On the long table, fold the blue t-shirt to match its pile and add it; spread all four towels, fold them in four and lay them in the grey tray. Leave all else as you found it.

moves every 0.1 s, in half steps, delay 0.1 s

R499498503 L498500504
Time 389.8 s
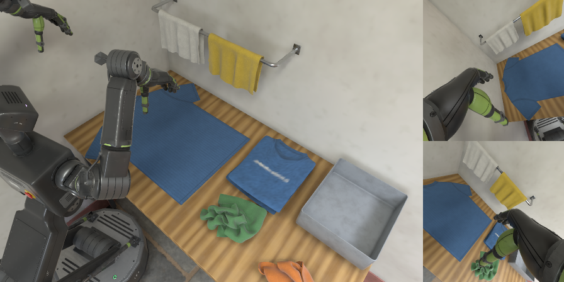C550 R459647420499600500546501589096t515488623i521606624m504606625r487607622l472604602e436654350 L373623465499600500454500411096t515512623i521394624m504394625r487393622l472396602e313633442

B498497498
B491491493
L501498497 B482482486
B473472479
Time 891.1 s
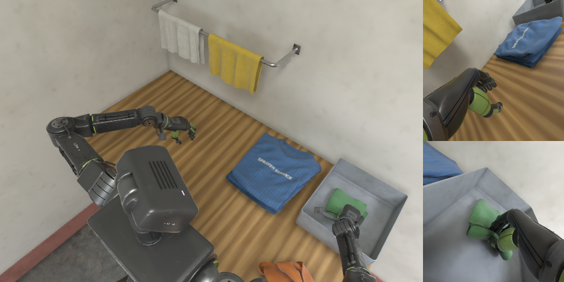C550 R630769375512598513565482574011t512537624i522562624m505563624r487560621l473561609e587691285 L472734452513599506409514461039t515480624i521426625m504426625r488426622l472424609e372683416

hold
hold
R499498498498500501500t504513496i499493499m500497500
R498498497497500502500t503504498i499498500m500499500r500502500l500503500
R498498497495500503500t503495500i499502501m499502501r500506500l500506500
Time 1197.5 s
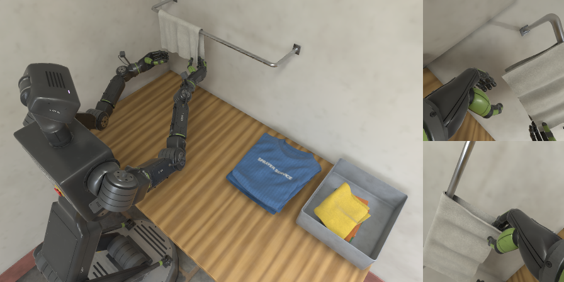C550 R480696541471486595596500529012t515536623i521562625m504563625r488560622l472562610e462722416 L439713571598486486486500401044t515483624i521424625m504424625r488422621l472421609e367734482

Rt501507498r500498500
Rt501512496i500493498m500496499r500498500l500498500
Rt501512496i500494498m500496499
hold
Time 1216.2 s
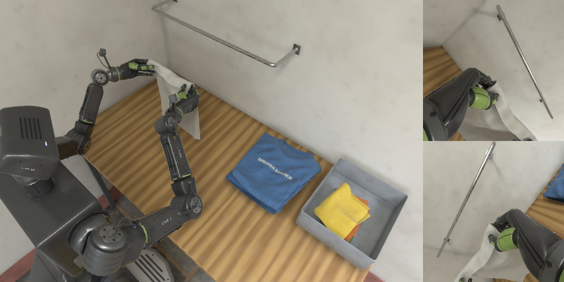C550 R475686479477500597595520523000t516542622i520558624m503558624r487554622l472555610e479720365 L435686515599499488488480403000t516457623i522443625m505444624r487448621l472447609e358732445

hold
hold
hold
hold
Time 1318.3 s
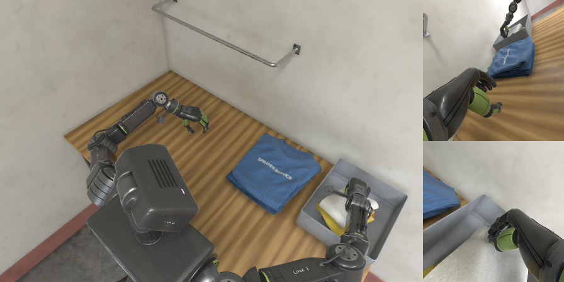C550 R640757399512596525552472581000t516541623i521555625m504556625r488553621l472554609e585688308 L485735465527596497404527510040t515480624i521425625m504425626r487425622l473423609e395712423

R499472498t499493502i500505501m500504501r500507500l501506500
R499466498t499492502i500505501m500505501r500509500l500508500
R498466497499500503500t500492501i500506501m500505501r500509500l499509500
R498462494t500495500r500505500l500506500
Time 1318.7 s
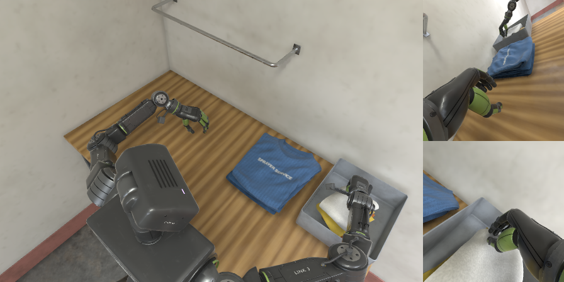C550 R640751399511596525553473581014t515533625i521561626m504561626r488561621l472562609e585685306 L485735465527596497404527510040t515480624i521425625m504425626r487425622l473423609e395712423

R499458491498500501500t500496500i500504500m500504500r500504500l500505500
R497454488497500502500l501503500
R496454486497500502500t500496500i500504500m500504500r500504500l500504500
R496458483495500503500
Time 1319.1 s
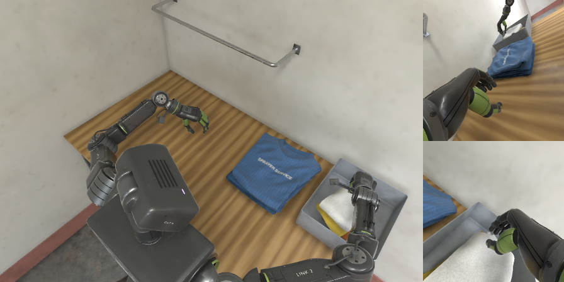C550 R640742397510597523553475581022t515529625i521565626m504565626r488566621l472568609e586679303 L485735465527596497404527510040t515480624i521425625m504425626r487425622l473423609e395712423

R495460477493500504500t500496500i500504500m500504500r500504500l500504500
R493460471493500504500
R494462461491498504500t500496500i500504500m500504500r500504500l500504500e504470476
R492466455490498507500
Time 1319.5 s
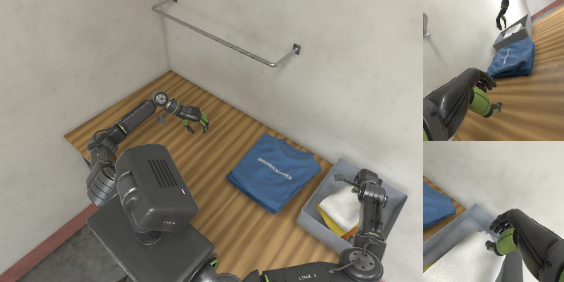C550 R639735393507598519554480582029t515525625i521569626m504569626r487569621l472571609e587673298 L485735465527596497404527510040t515480624i521425625m504425626r487425622l472423609e395712423

R490466449490500507500t500496500i500504500m500504500r500504500l500504500
R491470446492500505500
R490472444492498505500t500496500i500503500m500504500r500503500l500504500
R491474446490498507500r500502500
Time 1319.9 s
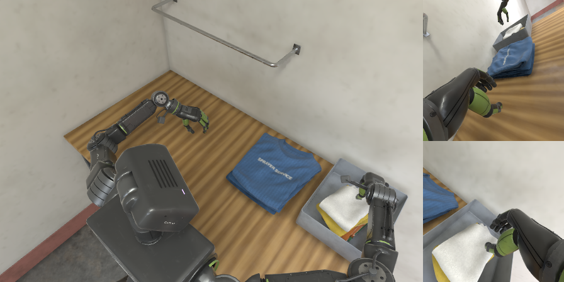C550 R637728380502599511554489584038t515521625i521573626m504574626r487574621l472576609e588669288 L485735465527596497404527510040t515480624i521425625m504425626r487425622l473423609e395712423

R492474451492498505500t500496500i500503500m500503500r500503500l500503500
R492478455492500505500
R493480457492500505500t501497500i500503500m500502500r500503500l500502500
R496484462493498504500
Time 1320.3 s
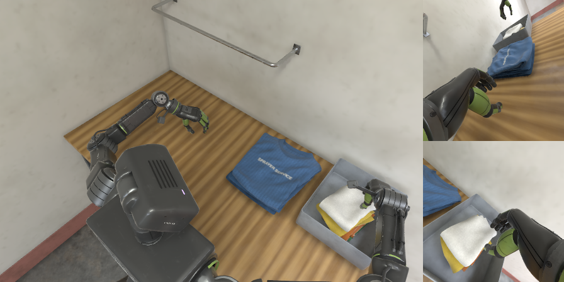C550 R635723370498600505554497584045t515517625i521576626m504577626r487577621l472579610e587667281 L485735465527596497404527510040t515480624i521425625m504425626r487425622l473423609e395712423

R496486464495498503500t500498500i500502500m500502500r500502500l500502500e498490482
R495486467495498503500
R496486469494498502500t500498500i500502500m500502500r500502500l500502500
R496490472495498503500
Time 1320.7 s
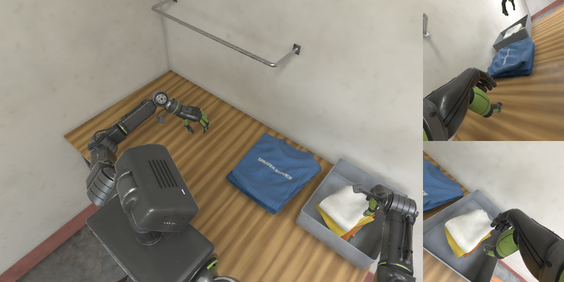C550 R635721363496600501552501585048t515515625i521578626m504579626r487579621l472581610e587665276 L485735465527596497404527510040t515480624i521425625m504425626r487425622l473423609e395712423

R496490476
R498494487498500501500
hold
hold
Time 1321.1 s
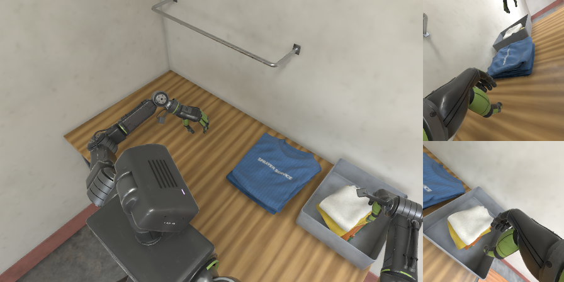C550 R634720360495600499552503585050t515514624i521579626m504579626r487580621l472582610e586665274 L485735465527596497404527510040t515480624i521425625m504425626r487425622l473423609e395712423

hold
hold
R504502507502502496500t500502500i500498500m500498500r500498500l501499500
R510508515505506492500t500501500i500499500m500499500r500497500l501497500
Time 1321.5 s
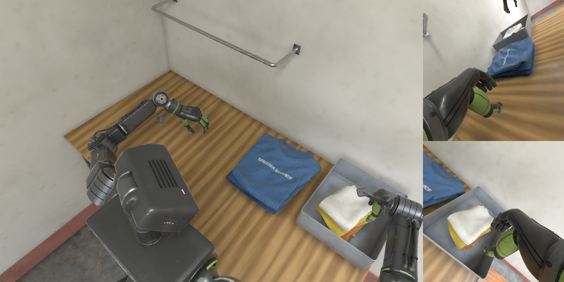C550 R635720361496600500552502585050t515514624i521579626m504579626r487580621l472582610e586665275 L485734465527596497404527510040t515480624i521425625m504425626r487425622l473423609e395712423

R514512517503508491500t500507499i500496499m500498499r500497500
R515512519503508491500t500505500i500495500m500496500r500496500l500497500
R514514522505508490500t500509499i500495499m500497499l500497500
R515518523507510488500t500503500i500496500m500496500r500496500
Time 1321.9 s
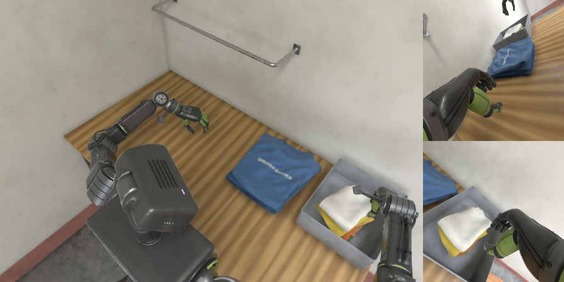C550 R639724366504600503558495581037t515522624i521573625m504575625r487575621l473577610e587666278 L485735465527596497404527510040t515480624i521425625m504425626r487425622l473423609e395712423

R518522524508512487500t500503500m500499500r500496500l500496500
R520524527507512486500t501511498i499493499m500496499r500494500l500494500e500502526
R519526528509512485500t500503500i500496500m500495500l500497500e501500531
R520528530509514485500t500502500i500496500r500495500l500496500
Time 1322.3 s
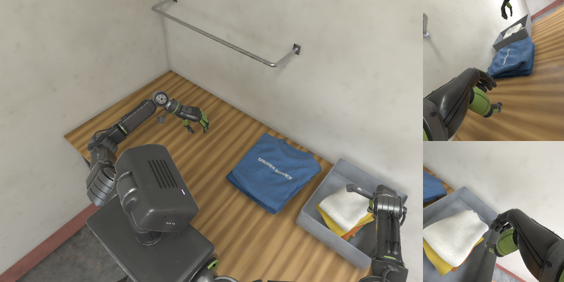C550 R644729372514599507563486576026t516529623i521568625m504571625r487569621l473572610e587667283 L485735465527596497404527510040t515480624i521425625m504425626r487425622l473423609e395712423

R520532530507512486500t499499501i500498501m500496501r500496500l500496500
R520534530507510486500i500497501m500496501r500495500l500495500
R521536529506508487500t500502500i500496500m500495500l500495500
R521536529503508491500t500503501i500494500m500494500r500495500l500494500
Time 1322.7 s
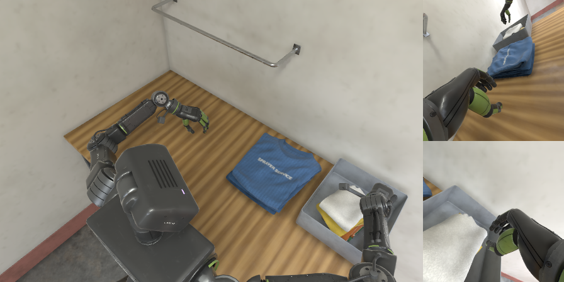C550 R649737379525596510567475570023t515528624i521565626m504566626r487564621l473567610e588671292 L485735465527596497404527510040t515480624i521425625m504425626r487425622l473423609e395712423

R518536524503506491500m500494500r500497500
R513534520503506491500t500503500i500496500m500495500r500497500l500496500
R509534513503504493500t500504499i500497499m500498499
R504532507502504496500t501510497i500494498m500497498
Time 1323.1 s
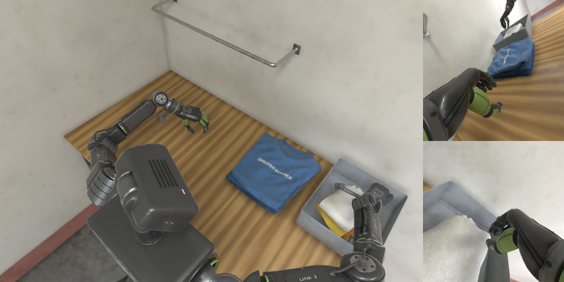C550 R653746384531595511568470567012t515533624i521559625m504560625r487560621l472562610e587678299 L485735465527596497404527510040t515480624i521425625m504425626r487425622l473423609e395712423

R503530501t500502500i500499500m500499500e497520517
R502528499t500503499i500499500m500499500e498518518
R500526500t500506498i500497499m500498500r500494500l500495500e497516517
R498524501t499498501i500502501m500501501r500499500l500500499
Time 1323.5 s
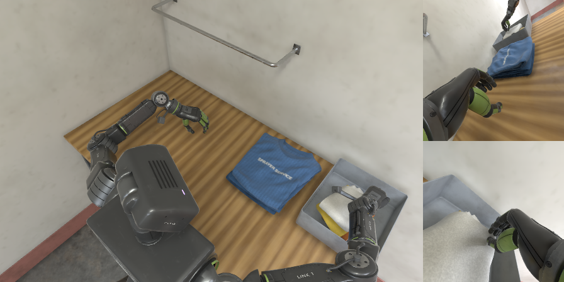C550 R653752384531594511569469566003t516539622i521556624m504558625r487558622l472559610e587682302 L485734465527596497404527510040t515480624i521425625m504425626r487425622l473423609e395712423

R499516498m500501501r500501500
Rr500503500l500503500
Rt500497501i500501500
hold
Rt501498501
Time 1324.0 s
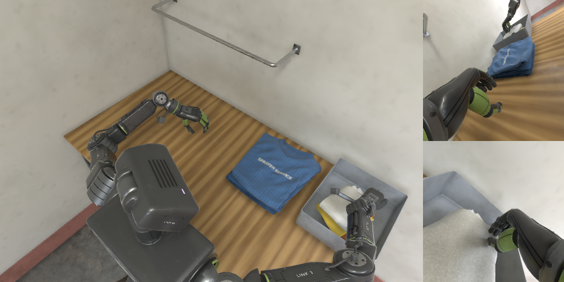C550 R653753384531594511569469566010t515534625i521559625m504559626r487560622l472562609e586683302 L485735465527596497404527510040t515480624i521425625m504425626r487425622l473423609e395712423

Rt501498501
R501498494
R503498493
R505498492
R506500491t500498500
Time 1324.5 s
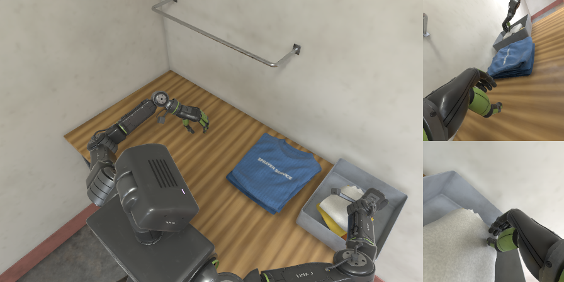C550 R654753383531594511569469566010t515534625i521559625m504559626r487560622l472562609e587683302 L485735465527596497404527510040t515480624i521425625m504425626r487425622l473423609e395712423

R506500491
R503500491
R505498492t500499500
R505498492
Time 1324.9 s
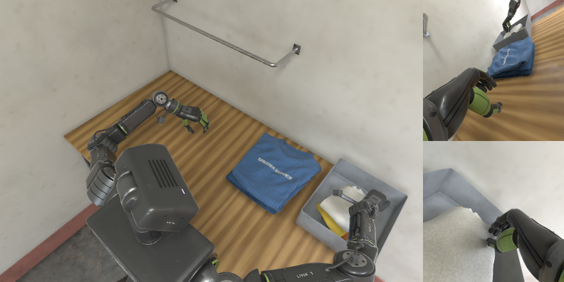C550 R655754382531594511569469566011t516533625i521559625m504559626r487560622l472562609e587683302 L485735465527596497404527510040t515480624i521425625m504425626r487425622l473423609e395712423

R505498492t499500500
R506498491
R503498493
Rt499501500
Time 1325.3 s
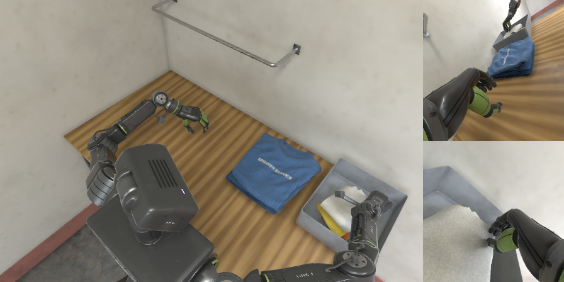C550 R657754381531594511569469566011t515533625i521559625m504559626r487560622l472562609e587683301 L485735465527596497404527510040t515480624i521425625m504425626r487425622l473423609e395712423

Rt499501499
hold
Ri500501500m500501500
R499488498501500497500
R499474498t500498500i500502500m500502500r500502500l500502500
R499466498i500501500
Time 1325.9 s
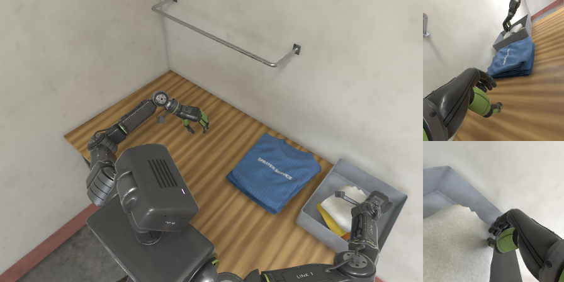C550 R657751381533594511568469566011t515534624i521560625m504560626r487560622l472562609e587682300 L485735465527596497404527510040t515480624i521425625m504425626r487425622l472423609e395712423

R496464498t500496501i500503500m500503500r500503500l500503500
R496460498499498503500t500498501i500502500
R493458497499496506500t500496501i500504500m500504500r500504500l500504500
R490456495500492507500
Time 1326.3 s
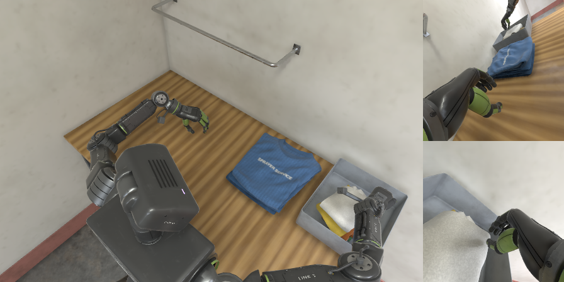C550 R656744381531594511568470567017t514531625i521563625m504563626r487563622l472565609e587677299 L485735465527596497404527510040t515480624i521425625m504425626r487425622l473423609e395712423

R486454490498490508500
R481450486498490511500t501496500i500504500m500503500r500504500l500504500
R478450481498490511500t501498500i500502500m500502500r500502500l500502500
R474454479498490511500t500495500i500505500m500505500r500505500l500505500
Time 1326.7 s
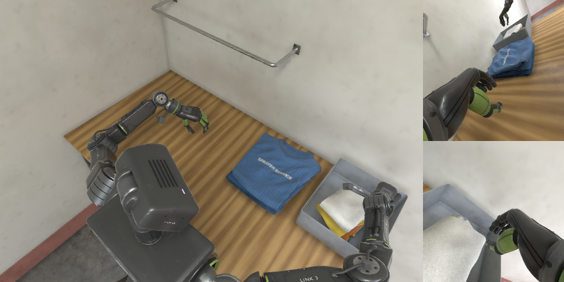C550 R652734379522597512565476572025t515527625i521567625m504567626r487568622l472570609e588670293 L485735465527596497404527510040t515480624i521425625m504425626r487425622l473423609e395712423

R474456474495492510500t500498500i500502500m500502500r500502500l500502500
R470456472494494509500t500494500i500505500m500505500r500505500l500505500
R464458466494494509500t500498500i500502500m500502500r500502500l500502500
R460462461493494512500t500494500i500505500m500506500r500505500l500505500
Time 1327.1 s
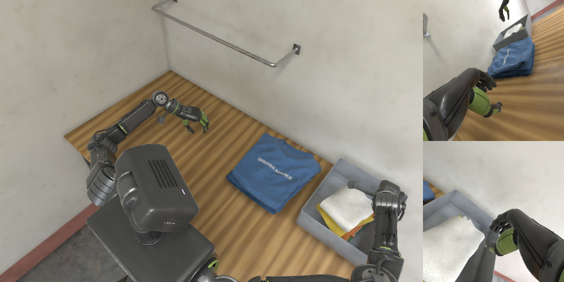C550 R647726374516598510563482576033t515523625i521571625m504571626r487571622l472574610e587666284 L485735465527596497404527510040t515480624i521425625m504425626r487425622l473423609e395712423

R458464458493494512500t500498500i500502500m500502500r500502500l500502500
R458468458492492510500t500494500i500506500m500505500r500506500l500506500e493484459
R460470457494492509500t500498500i500502500m500501500r500502500l500502500e491486458
R462476460494494509500t500494500i500505500m500505500r500505500l501505500e492492462
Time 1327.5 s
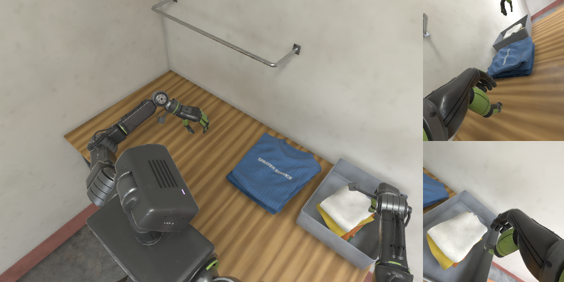C550 R637718364507600505559492580043t515518625i521576625m504576626r487577622l472579610e586663274 L485735465527596497404527510040t515480624i521425625m504425626r487425622l472423609e395712423

R461480463495496508500t500498500i500501500m500502500r500501500l501501500
R463484465496496505500t500495500i500504500m500505500r500504500l500504500
R465484468t500498500i500502500m500502500r500502500l500502500
R467486471499498503500t500496500i500504500m500504500r500504500l500504500
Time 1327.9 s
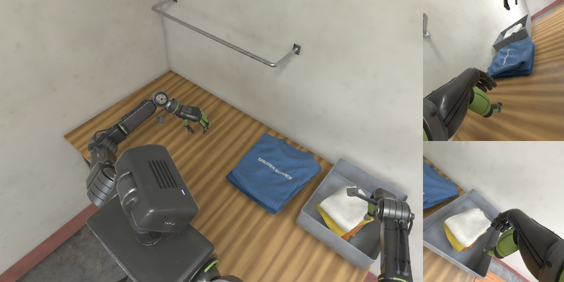C550 R629715357503600503557495582051t515514625i521580625m504580626r487580622l472583610e584663265 L485735465527596497404527510040t515480624i521425625m504425626r487425622l473423609e396712424

R468488473500498500500
R471490474500498500500t500497500i500503500m500503500r500503500l500503500
R471492474t500497500i500503500m500503500r500503500
R473494477500498500500
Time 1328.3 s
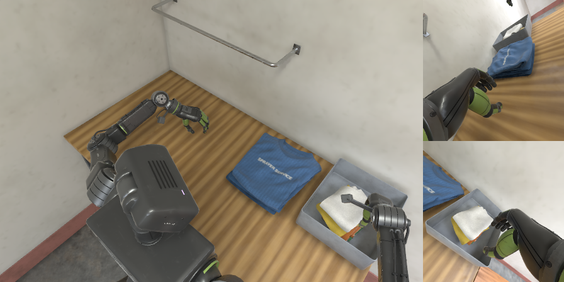C550 R622713351503600503556496583058t515511625i521583625m504583626r487584622l472586610e582665258 L485735465527596497404527510040t515480624i521425625m504425626r487425622l473423609e396712424

R474494479500496500500
R483496485
hold
hold
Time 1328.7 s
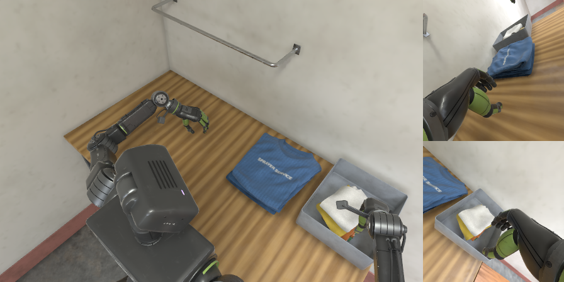C550 R619712349503600503555496584060t515509625i521584625m504585626r487585622l472586610e581666254 L485734465527596497404527510040t515480624i521425625m504425626r487425622l473423609e396712424

hold
hold
hold
L507482493501500502500t500501500l500499500
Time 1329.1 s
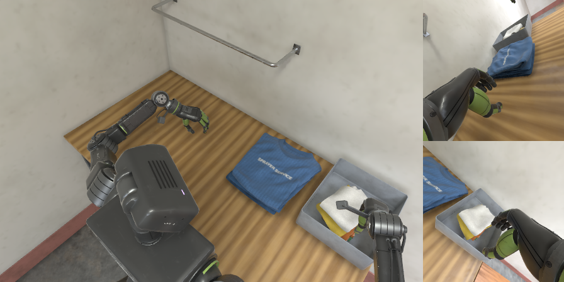C550 R619712349503600503555496584060t515509625i521584625m504585626r487585622l472586610e581666254 L485734465527596497404527510040t515480624i521425625m504425626r487425622l472423609e396712424

L518466488501502504500t500502500i500499500m500499499r500499500l500498500
L527458482501502504500
L528458481501504504500t500502500i500498500m500497500r500498500l500498500
L531452478501504504500i500498500
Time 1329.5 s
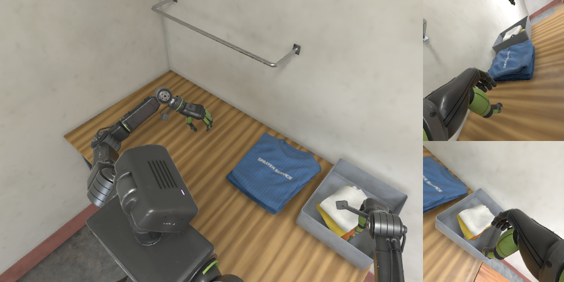C550 R619712349503600503555496584060t515509625i521584625m504585626r487585622l472586610e581666254 L491727462524597497404524512043t514482624i521424625m504424625r487424622l472421609e400710427

L536448474502504506500t501503500i500497500m500497500r500497500l500497500
L541446468500504507500
L546444465500504507500t500503500i500497500m500497500r500497500l500497500
L546446460501504509500
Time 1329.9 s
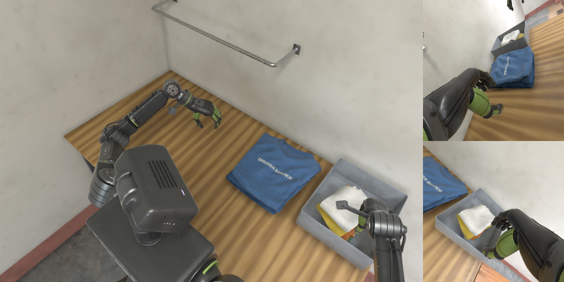C550 R619712349503600503555496584060t515509625i521584625m504585626r487585622l472586610e581666254 L501714455518598497403518515049t515485624i521421625m504420625r487421622l472418610e410706431

L548448457503504508500t500503500i500497500m500497500r500497500l500498500
L550452455502504506500
L549454454502506506500t500503500i500497500m500498500r500497500l500498500
L545460456502506506500
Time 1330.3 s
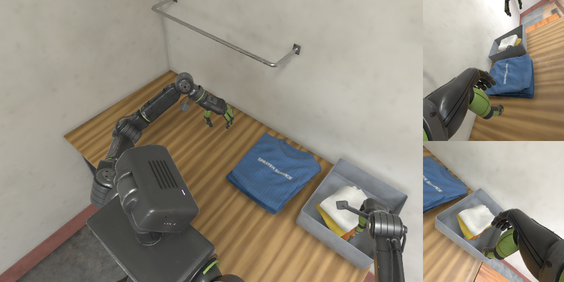C550 R619712349503600503555496584060t515509625i521584625m504585626r487585622l472586610e581666254 L512704446513599498403513519055t515488624i521418625m504418625r487418622l472416610e422701434

L543464460502504506500t500502500i500498500m500498500r500498500l500498500
L540470462502504506500
L535474465501504504500t500502500i500499500m500498500r500498500l500498500
L532480469501502504500i500499500
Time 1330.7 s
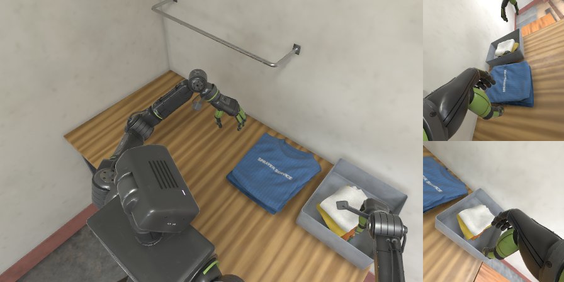C550 R619712349503600503555496584060t515509625i521584625m504585626r487585622l472586610e581666254 L520699439508600498403509522058t515490624i521417625m504416625r487416622l472414609e434697435

L529482474501502504500
L515488483
hold
hold
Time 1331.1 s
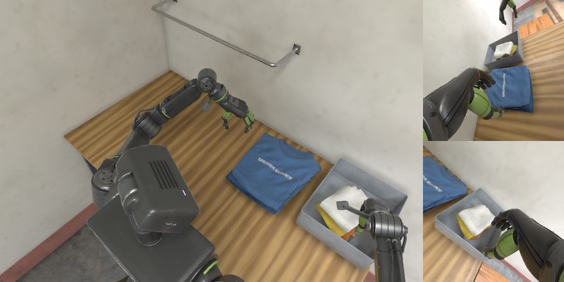C550 R619712348503600503555496584060t515509625i521584625m504585626r487585622l472586610e581666254 L524697435506600499403506523060t515491624i521416625m504416625r487415622l472413609e439694435

hold
hold
hold
L497498502
hold
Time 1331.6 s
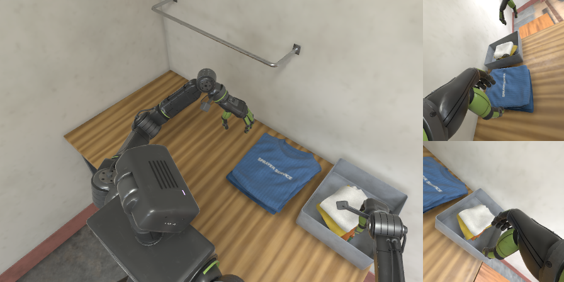C550 R619712349503600503555496584060t515509625i521584625m504585626r487585622l472586610e580666254 L524697435506600499403507523060t515491624i521416625m504416625r487415622l472413609e439695435

L496498501
hold
hold
hold
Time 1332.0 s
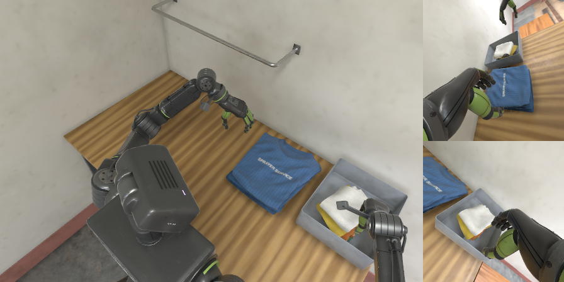C550 R619712349503600503555496584060t515509625i521584625m504585626r487585622l472586610e581666254 L524697435506600499403507523060t515491624i521416625m504416625r487415622l472413609e439695435

hold
hold
hold
hold
